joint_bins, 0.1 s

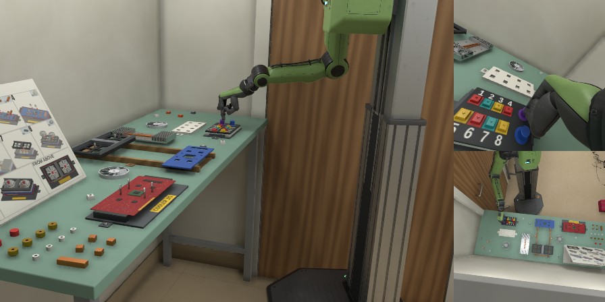R joints -16 29 102 -44 47, 432 -352 50, 20 1 -98, 88 -45 17, 0, tips 21 44 80, 18 45 124, 6 44 75, -10 40 66. Torso joints 824. Base. Camera 421 1507 454, 0 -96 -28, -100 -1 3

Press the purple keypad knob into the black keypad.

130 127 126 127 126 0 128 128 128 128 130 128 128 128 128 128 128 128 128 128 128 128
